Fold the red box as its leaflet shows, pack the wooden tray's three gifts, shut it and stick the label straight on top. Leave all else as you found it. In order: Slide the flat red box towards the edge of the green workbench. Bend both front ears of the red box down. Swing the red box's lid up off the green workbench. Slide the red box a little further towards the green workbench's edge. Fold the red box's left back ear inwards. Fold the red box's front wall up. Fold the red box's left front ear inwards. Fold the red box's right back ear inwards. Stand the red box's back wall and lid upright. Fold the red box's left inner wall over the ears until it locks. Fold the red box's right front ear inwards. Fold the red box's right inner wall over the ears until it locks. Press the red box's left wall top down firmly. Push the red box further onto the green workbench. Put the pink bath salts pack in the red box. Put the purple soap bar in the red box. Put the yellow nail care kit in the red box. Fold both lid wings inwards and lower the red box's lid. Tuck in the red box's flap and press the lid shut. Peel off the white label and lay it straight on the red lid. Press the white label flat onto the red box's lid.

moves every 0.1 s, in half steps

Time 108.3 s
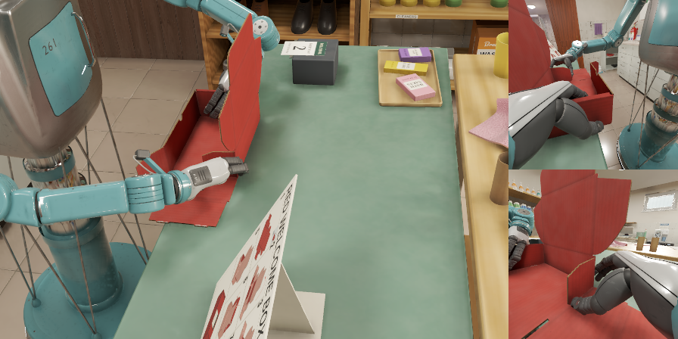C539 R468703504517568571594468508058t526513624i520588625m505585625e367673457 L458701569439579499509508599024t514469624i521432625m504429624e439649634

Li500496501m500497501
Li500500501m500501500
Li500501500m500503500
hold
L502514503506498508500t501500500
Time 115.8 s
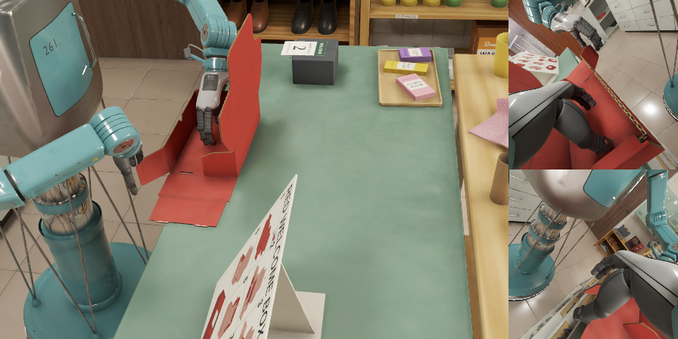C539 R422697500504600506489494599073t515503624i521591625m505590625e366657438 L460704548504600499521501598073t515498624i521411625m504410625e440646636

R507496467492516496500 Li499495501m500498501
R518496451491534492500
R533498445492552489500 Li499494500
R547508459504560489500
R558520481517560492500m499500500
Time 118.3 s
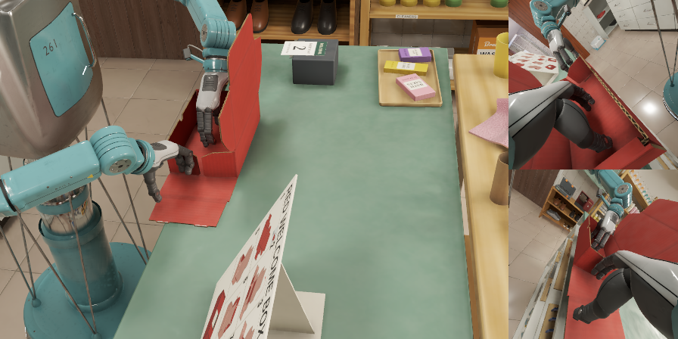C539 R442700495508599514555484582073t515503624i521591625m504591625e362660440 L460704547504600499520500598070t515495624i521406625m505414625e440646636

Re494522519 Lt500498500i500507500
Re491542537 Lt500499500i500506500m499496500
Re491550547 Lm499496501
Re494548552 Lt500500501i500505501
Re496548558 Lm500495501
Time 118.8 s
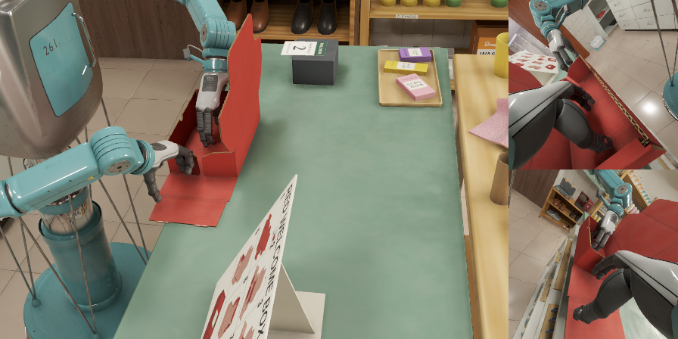C539 R442700495508599514554484582073t515503624i521591625m504591625e360669449 L460704547504600500520499598070t515495625i520406625m504415624e440646636

Re499542556 Li501505501
Lt500501500
hold
hold
R496494495496498495500 Li500504501
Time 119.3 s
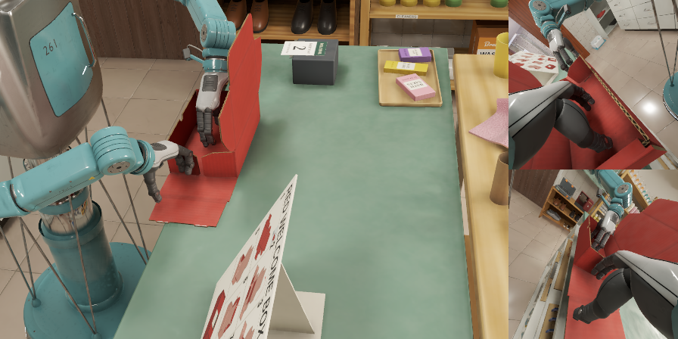C539 R441700495508599513554484582073t515503624i521591625m504591625e360674456 L460704547504600500520499598070t515495625i521406625m505414624e440646636

R488488487492496489500
R467492467481492472500e435490484
R447500450472486456500e390482480
R432514446470480450500e364470483
R429528449473476451500e361462495
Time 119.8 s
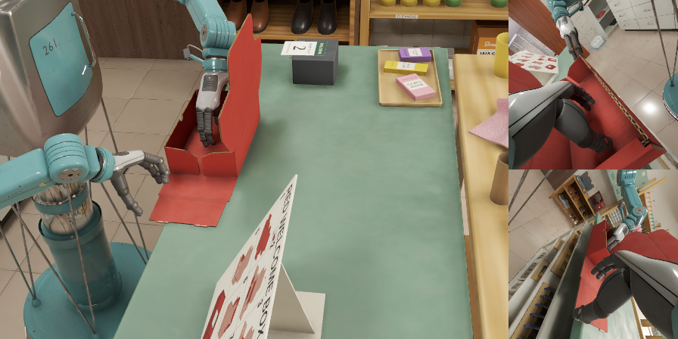C539 R430699484540592497539486591073t515503624i521591625m504591625e339670452 L460704547504600500520500598071t515495625i521406625m505413624e440646636

R435544457471474452500
R443558461469474453500
R451578455466484455500
R464590449468498461500e435498554
R504564459482504479500e488518534
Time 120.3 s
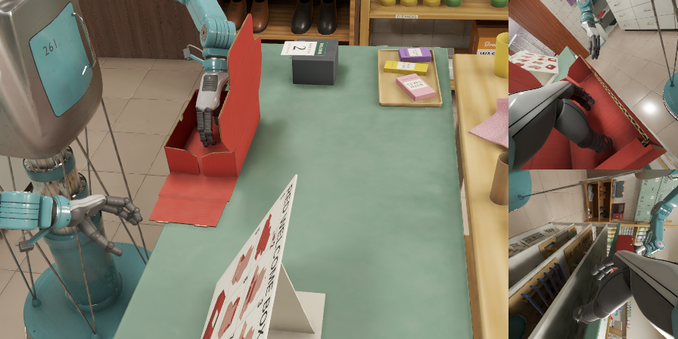C539 R418716472572567483524499597073t515503624i521591625m504590625e313663459 L460704547504600500520500598071t515495625i520406625m504413625e440646636

R544528475495502496500e536526501
R557506489
R547500499
R527498502
hold
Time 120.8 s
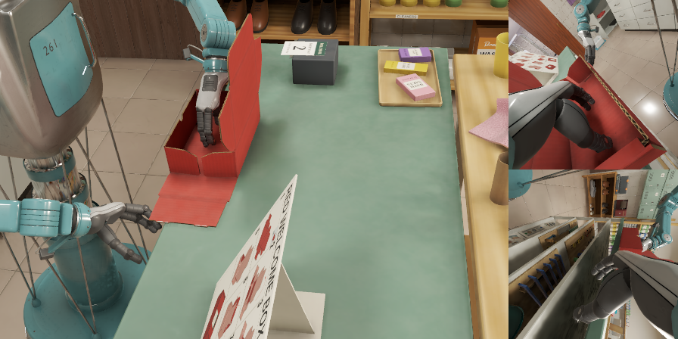C539 R429717470572567482524500597073t515503624i521591625m504591625e321668458 L460704547504600500520500598071t515495625i521406625m505413624e440646636

hold
hold
R502484496498500501500
R503464490
R503444490503498500500
R507434492509492498500
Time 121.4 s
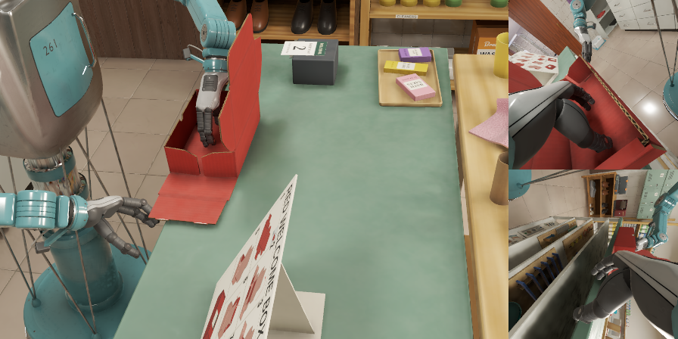C539 R428710469572567483523500597073t515503624i521591625m504591625e321665455 L460704547504600500520500598071t515495625i521406625m505413625e440646636

R513430498516482495500
R520432503522474496500
R522434513523474498500
R524436522524476499500
R524442532525478506500
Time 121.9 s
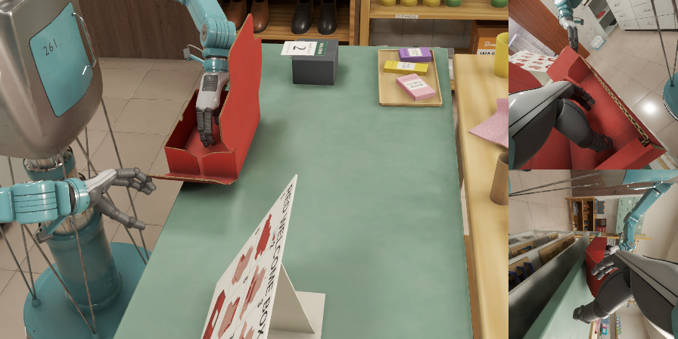C539 R432692472575566509503482598073t515502624i521591625m504590625e328662446 L460704547504600500520500598071t515495625i521406625m505413625e440646636

R527448539524480512500
R529454545524484515500
R530460550525486516500m500501500
R532470556526486521500
R535478559528486527500
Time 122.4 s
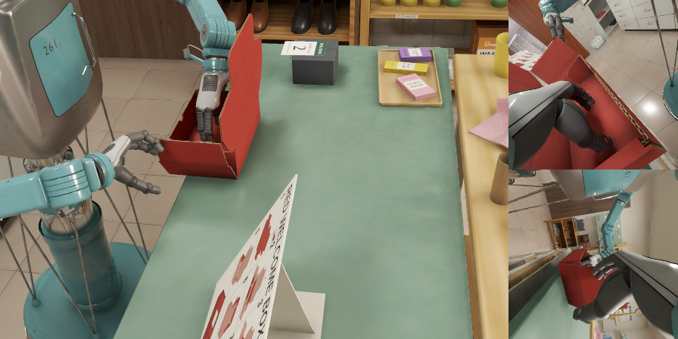C539 R438681485562571535493460592073t515502624i521591625m504590625e344662442 L460704547504600500520500598071t515495625i521406625m505413625e440646636

R535486559527488532500m500502501
R531492557525490534500
R526502551524494535500
R521512547523496538500
R515520549523498540500m500499499
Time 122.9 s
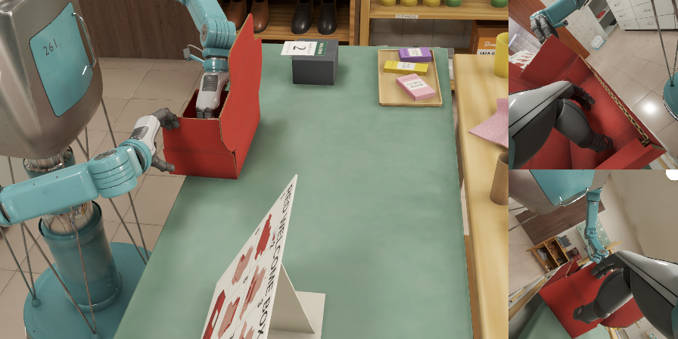C539 R444680500535575556502439579074t515502624i521591625m504592626e361666446 L460704547504600500520500598071t515495625i521406625m505413625e440646636

R510528553521498542500
R507536545512500526500i501500500
R507538532503500508500
R503528518499500498500
hold
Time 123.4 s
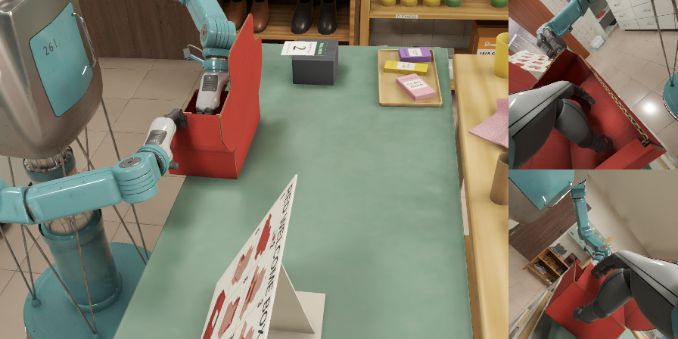C539 R445687510520574564513433573074t515503624i521592625m504591625e366671452 L460704547504600500520500598071t515495625i521406625m505413625e440646636

hold
hold
R507504512487502502500t500506500i500494500m500495500
R509504526475502506500
R511506527466502508500t500505500i500494500m500495500
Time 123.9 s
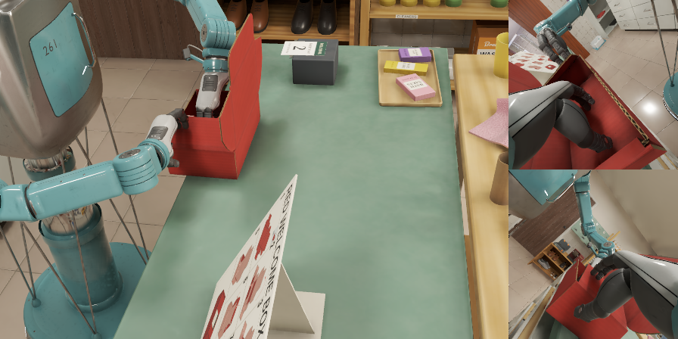C539 R445688513520580557515440578066t515507624i521587625m504588625e367670451 L460704547504600500520500598071t515495625i521406625m505413625e440646636

R508508521462502509500t500505500i500494500m500495500
R508510514459504509500t500505500i500494500m500495500
R507514512457504510500i500495500m500495500
R507516510458502511500t500504500i500495500m500495500
R505518506460502510500t500504500i500495500m500495500
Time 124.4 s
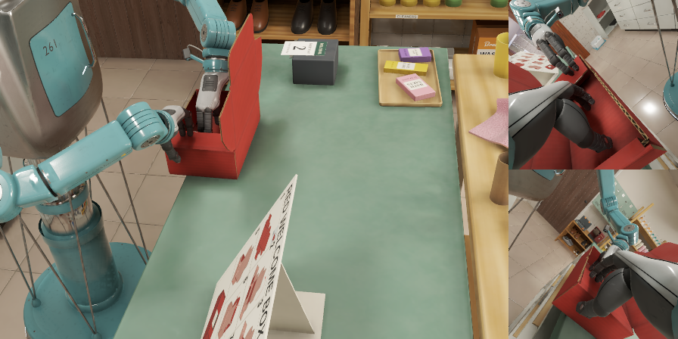C539 R446691516513596524521474594052t515513624i522580625m504581625e377664449 L460704547504600500520500598071t515495625i521406625m504413625e440646636

R505522504462504509500t500504500i500495500m500495500
R504524502466504508500t500504500i500501500m500501500
R504526499473502508500t500504500
R503526498479500506500t500504500
R502526496484500505500t500504500
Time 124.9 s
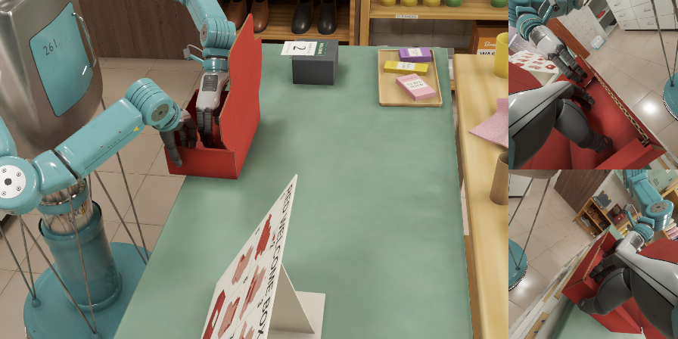C539 R446697515507600497524502597046t515519624i522579625m504580625e385662451 L460704547504600500520500598071t515495625i521406625m504413624e440646636

R502524496485502504500t500504500
R501520494488502504500t500504500
R501514494t500503500
R502512493t500503500
R502510493502498499500t500503500
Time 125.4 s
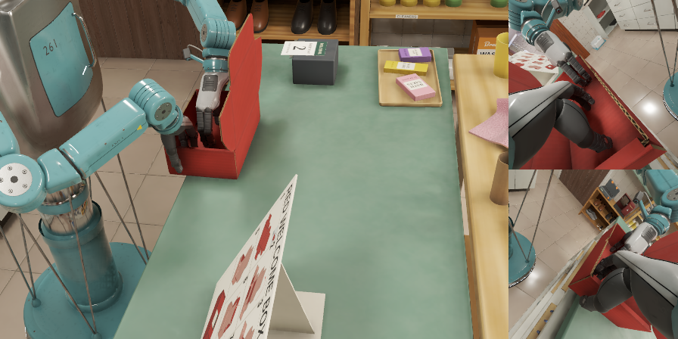C539 R446701514504599489525510596041t515524624i522580625m504580625e386662452 L460704547504600500520500598071t515495625i521406625m504413625e440646636

R501506492509498498500t500503500
R500502490513500498500t500503500
R500500490515500496500t500503500
R500496490516498495500t500503500i499500500m500500501
R500496490516498495500t500503500m500499500
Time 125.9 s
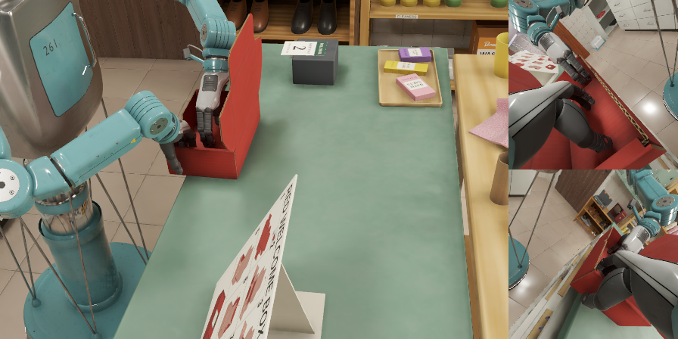C539 R445701512507600500523498597038t516529624i521581625m504582625e381663449 L460704547504600500520500598071t515495625i521406625m504413624e440646636

R500500490515500496500t499503500m500499500
R501500492513500498500i500499500
R502500489513498498500t500502500i501500500m500499499
R502502489513498498500t500502500
R501502492510500497500t500502500m500499500
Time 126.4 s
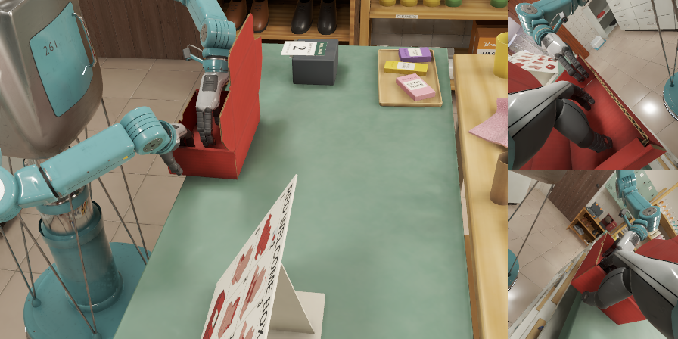C539 R445700510510599513522485596036t515532624i522583625m504583625e376663447 L460704547504600500520500598071t515495625i521406625m504413624e440646636

R501500494509500498500t500502500i500499500m500499500
R502500496509500498500t500502500i499499500m500499500
R502502496509500498500t500502500m500499500
R502500496509500498500t500502500i500499500
R502500496509500498500t500502500m500499500
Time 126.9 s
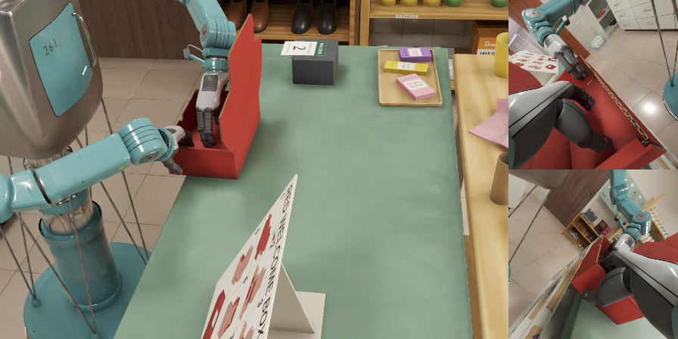C539 R445700510512597521522477595034t515535624i521584625m504584626e373664447 L460704547504600500520500598071t515495625i521406625m504413624e440646636

R503500498510498497500t500502500i500499500
R503500498510498497500t500502500
R503500498509500498500t500502500i500499500
Rt500502500
Rt500502500i500499500m500499499
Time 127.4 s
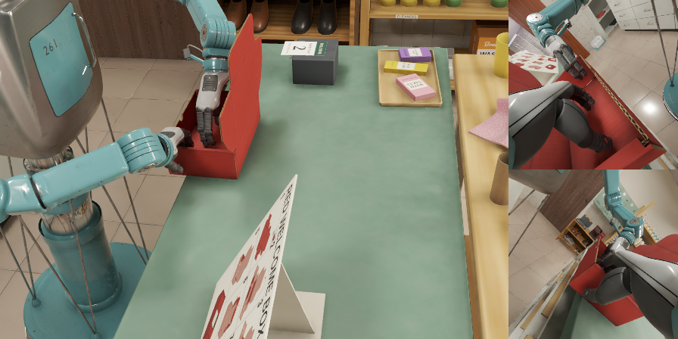C539 R445700510514595528521470593032t516538624i521585625m504585626e371664447 L460704547504600500520500598071t515495625i521406625m504413624e440646636

Rt499502500
Rt499502500i500499500m500499500
Rt500502500i500499500m500499500
Rt500503500m500499500
R502502499t500499500m500499500
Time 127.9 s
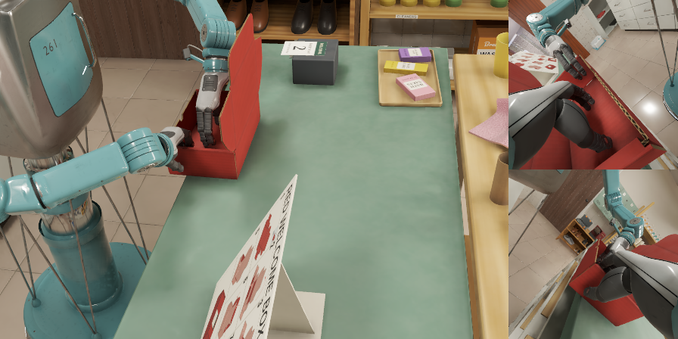C539 R445700510514595528521470593029t515541625i521585625m504586626e371664447 L460704547504600500520500598071t515495625i521406625m504413624e440646636

Rt501506497i500493500m500496499
R502502499498500501500t502518491i499485499m500492499
R503504500490500503500t504530484i499476497m500487498
R504504505482502506500t504530483i499477496m500488498
R503506508478502507500t504529484i499478496m500490498
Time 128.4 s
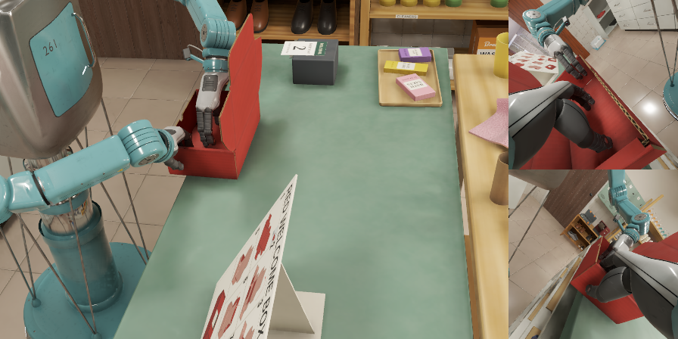C539 R445700509512597519522478595017t515547622i521578625m504579624e373664447 L460704547504600500520500598071t515495625i520406625m504413625e440646636

R503510508478502507500i499478495
R503514508478500507500t505530482
R505518506479500506500t505531482i500480496
R505520506481502504500
R504522505482502506500
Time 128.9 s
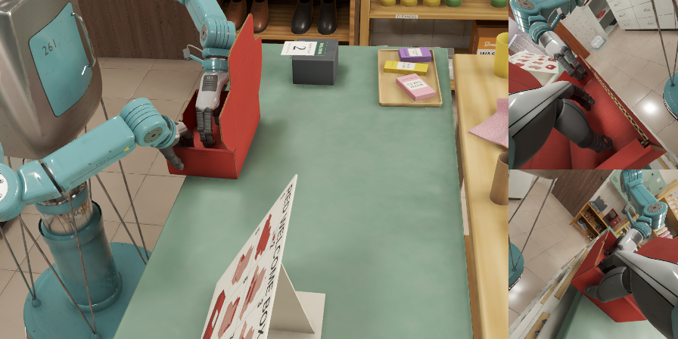C539 R445699510509600503523494597017t515544623i521576625m504577623e378662447 L460704547505600499520500598071t515495625i520406625m504412625e440646636

R504524505
R502524503491500504500
R502524503495500504500
R501524502498500504500
R503524500500500503500
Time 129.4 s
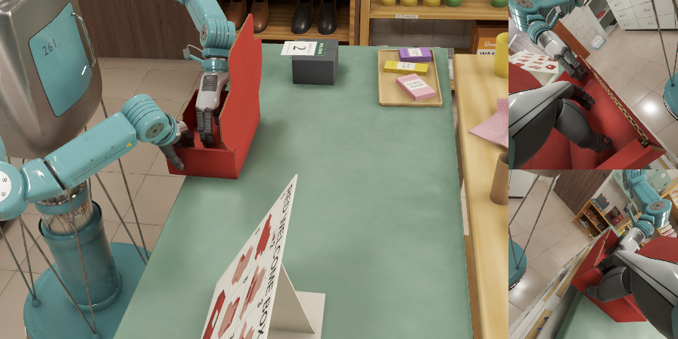C539 R445699510508600502523496597017t515544623i521576624m504576623e380662448 L460704547505600499520500598071t515495625i520406625m504412625e440646636

R503524500500500503500
hold
hold
R502518506t503523489i500487498m500495500
R504514509t501506498i500497500m500499500
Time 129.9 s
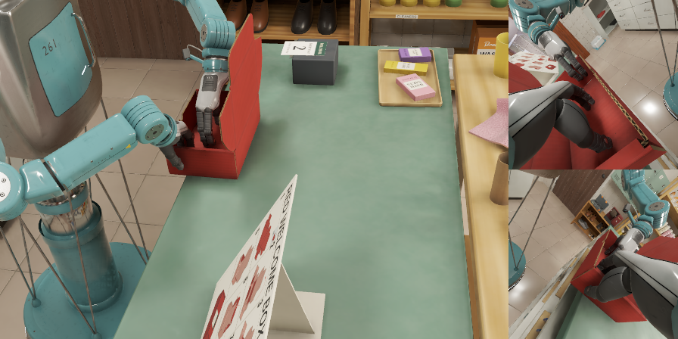C539 R445699510508600503523495597018t515543624i521575624m504576624e379662448 L460704547505600499520500598071t515495625i520406625m504412625e440646636

R504516509495500504500t500499500i500501500m500501500
R503518508494500502500t500500499i500502500m500502500
R502518503494500502500t500501499i500503500m500503500
R501514502494500502500t500502499
R501512502
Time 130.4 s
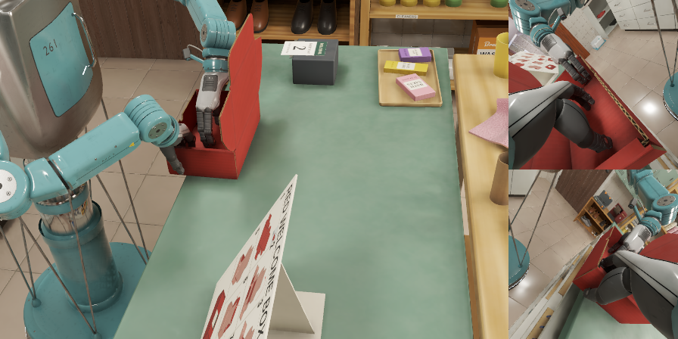C539 R445702511507600498523500597026t515539624i521580625m504580624e381662449 L460704547504600500520500598071t515495625i520406625m504412625e440646636

R504510502
R503508500t501503499
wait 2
R502504499t501504498i500496500m500500501
Rt502517493i499487499m500495501
R502504496t504529485i499478496m500490499
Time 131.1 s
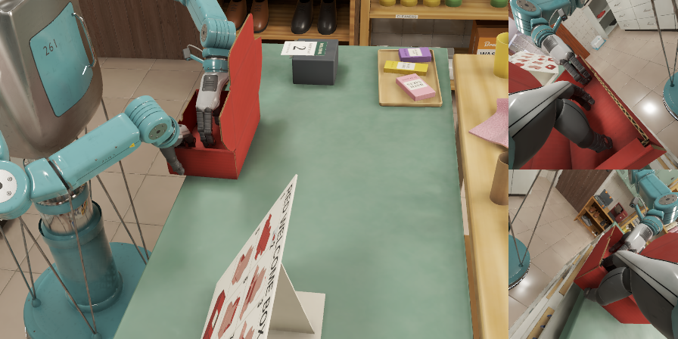C539 R445703511507600498523500597023t515540623i521578625m504579625e381663449 L460704547504600500520500598071t515495625i520406625m504412625e440646636

Rt505532483i499475495m501488498
Rt505531483m501488497
Rt505530483
R501502502507500500500t504530483i500480495m500492498
R502498506518500497500t504527485m500495499
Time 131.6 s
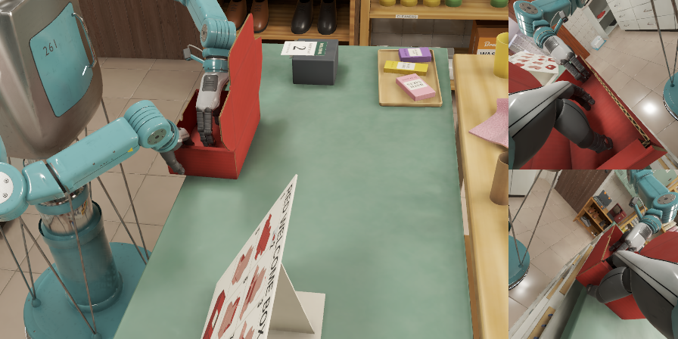C539 R445703509507600501524497597004t515548621i521566624m505568622e379662448 L460704547504600499520500598071t515496625i521407625m505412625e440646636

R502496503521498494500t504527485m500497500
R502496503522498493500i499485495m500496499
R502496503524498495500
R502496503522498496500
R502494503519498496500m500495498
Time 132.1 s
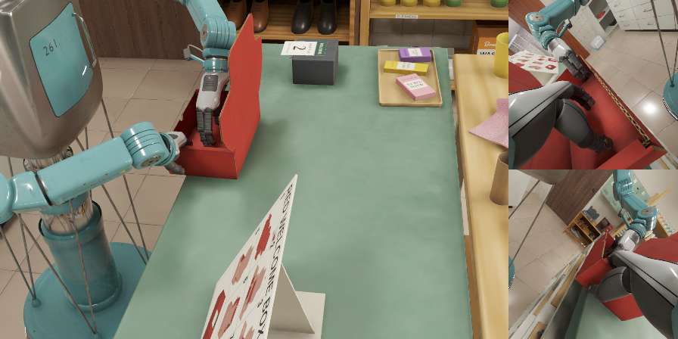C539 R445704509511598519522479595004t515549621i520567624m504569623e374664447 L460704547504600499520500598071t515496625i521406625m505412625e440646636

R502494503516498495500t504526485
R502494503512498496500
hold
hold
R505496506503498508500t504525486i500488496m500498499
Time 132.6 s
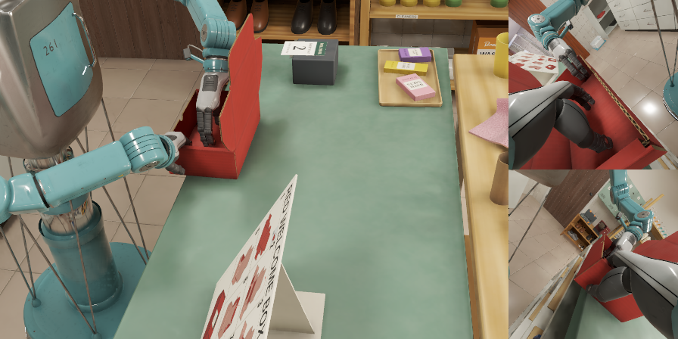C539 R445703509512597521522477595004t515548622i520566624m504568623e372664447 L460704547504600499520500598071t515495625i521406625m505412625e440646636

R509496508499498518500t503520490i500491498m500499500
R510496510496500525500t502516493i500494499m500501500
R510496513497500530500t501513494i500496499
R510500510500500530500t501512495i500497499m500501500
R510500507504498532500t501511495i500498499m500502501
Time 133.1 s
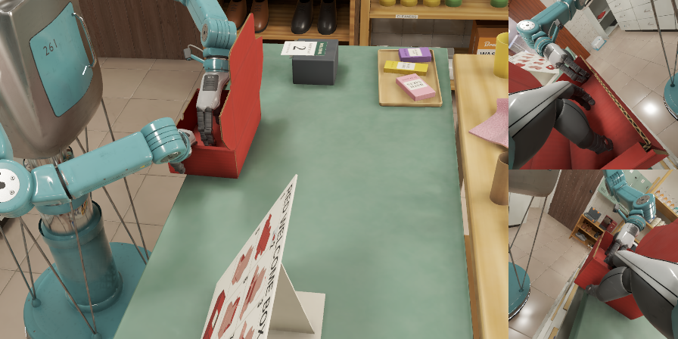C539 R445703510488598518526486595006t515546623i520566624m504569623e382663450 L461704547504600499520500598073t514497624i520408625m504411625e440646636

R511502504507498532500
R509502506507500532500i501499500m500502501
R508502504506500531500t501513495i500497499m500499500
R508504504507500530500i500497500
R510506503509500531500t501512496
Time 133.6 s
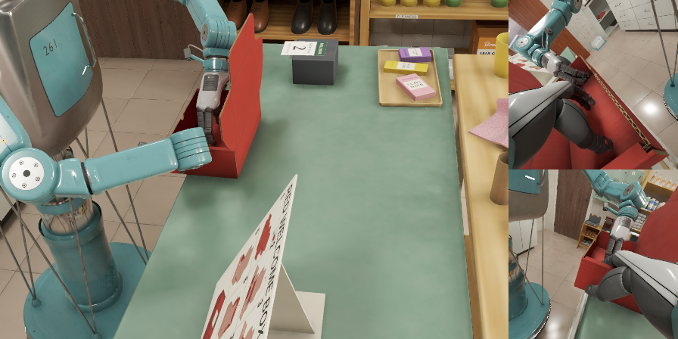C539 R446703510462589524530488595007t515546623i521566624m504569624e392661456 L460704547504600499520500598073t514497624i520408625m504411625e440646636

R510508503509500531500
R508510504507500530500i500498499
R506512505505500526500
R505514504503500520500
Rt503514494i500497499
